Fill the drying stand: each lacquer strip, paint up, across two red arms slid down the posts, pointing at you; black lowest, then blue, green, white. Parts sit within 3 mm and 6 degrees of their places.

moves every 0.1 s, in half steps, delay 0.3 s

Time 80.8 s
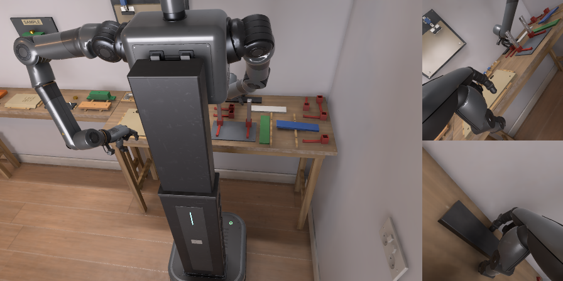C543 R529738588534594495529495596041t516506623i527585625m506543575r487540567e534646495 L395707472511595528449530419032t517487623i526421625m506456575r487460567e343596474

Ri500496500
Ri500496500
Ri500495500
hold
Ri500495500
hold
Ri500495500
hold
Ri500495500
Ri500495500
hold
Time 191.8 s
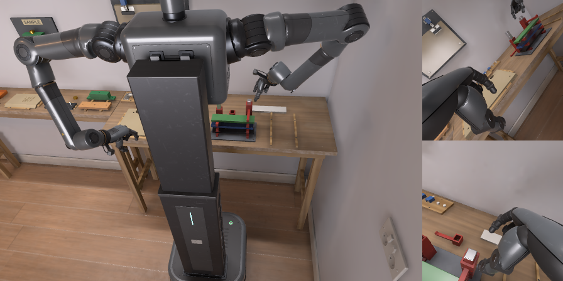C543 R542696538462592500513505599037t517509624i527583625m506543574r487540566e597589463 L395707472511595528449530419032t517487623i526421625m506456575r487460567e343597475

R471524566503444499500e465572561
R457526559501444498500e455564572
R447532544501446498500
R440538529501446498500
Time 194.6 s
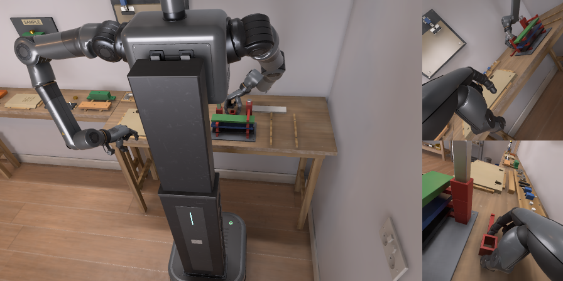C543 R512736555492593465406504534023t517517624i526570625m506543574r487540566e550638500 L395707472511595528449530419032t517487623i526421625m506456575r487460567e343597475

Rt499500500i500494500
Rt500499500
Rt500510498i499491497r500500499
Rt502521495i499484493m500500497r500500497
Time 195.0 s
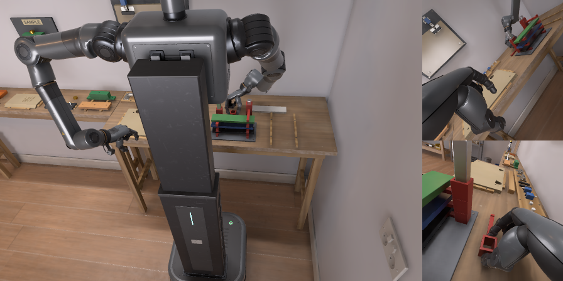C543 R512736555492593465406504534017t517520624i525564625m506543574r487540566e550637500 L395707472511595528449530419032t517487623i526421625m506456575r487460567e343597475

Rt502528492i498479490
Rt503526493m500500497r500500497
Rt504518496i499484494m500500497r500500497
Rt505511499i499489497m500500497
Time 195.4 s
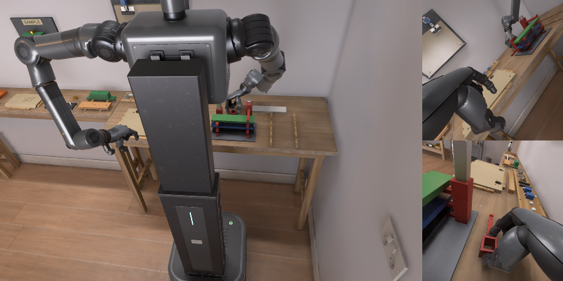C543 R512736555492593465406504534014t516521623i525561625m506543573r487540565e550638500 L395707472511595528449530419032t517487623i526421625m506456575r487460567e343597475

R500498500m500500497r500500497
R500486500t504512498m500500497
R497470501500498500500m500500497r500501497
R488452507500492500500
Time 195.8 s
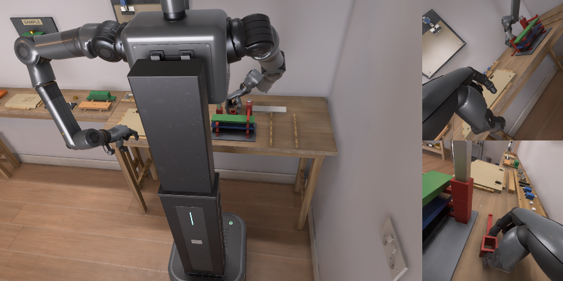C543 R512736555492593465406505534014t516522623i525562625m506544569r487540561e550637500 L395707472511595528449530419032t517487623i526421625m506456575r487460567e343597475

R474442514498480499500i499488496m500500497r500501498
R452444528498464499500t503514497i499486495m500501498r500501498
R432452537498452499500t503512498i499487496m500501498
R428448531498446499500t503514497i499486495m500501499r500501499
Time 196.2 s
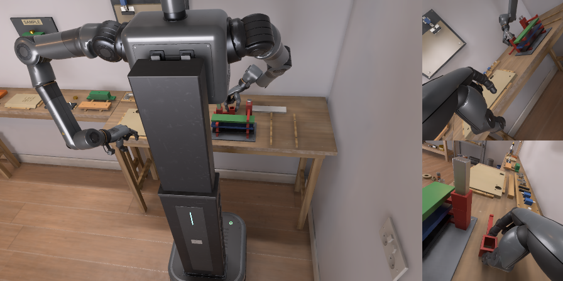C543 R510728556494593465404505529014t516522624i525562625m506544566r487541558e555634501 L395707472510595528449530419032t517487623i526421625m506456575r487460567e343597475

R436442519500444500500t503513497i499487495
R447432504501444498500t502512498i499488496
R458426491501444498500
R465422479500444500500t503513498i499487496
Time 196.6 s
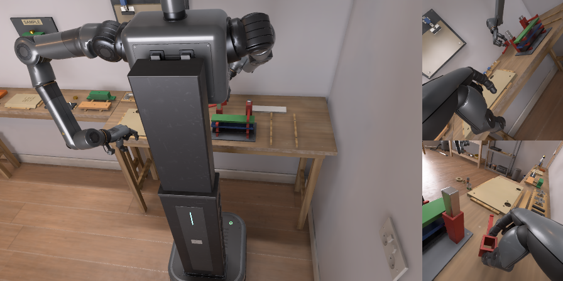C543 R497717562507593464400505493015t517522624i525562625m506545563r486543556e538629511 L395708472511595528449530419032t517487623i526421625m506456575r487460567e343597475

R470426469498444499500t503516497i499485495
R478436457498446499500t503518496i498483493
R483450446498446499500t503520495i498480492
R491464439500450500500t504523494i498478491
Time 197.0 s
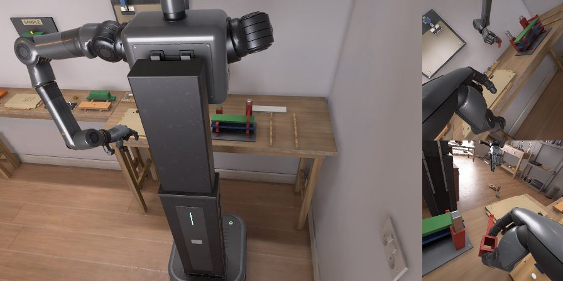C543 R488701560522593472412506453015t517522624i525562625m506545563r486543556e529621518 L395707472510595528449530419032t517487623i526421625m506456575r487460567e343597475

R496476437500454500500t505525493i498477490
R501486441498462499500
R501494450498470499500
R502498463500478500500
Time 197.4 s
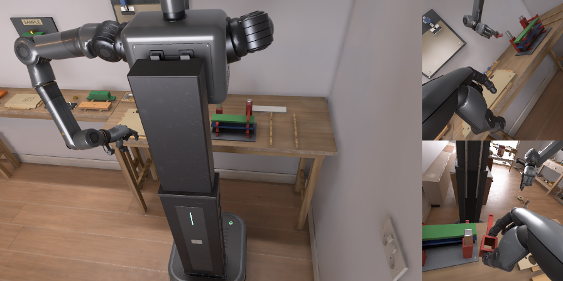C543 R485691549532593483437507423014t516522624i525562625m506545563r486543556e535611521 L395708472511595528449530419032t517487623i526421625m506456575r487460567e343597475

R501498474500486500500t505521494i498479491
R500500487498494499500t505514497i499486495
R500500496t504511498i499488496
hold
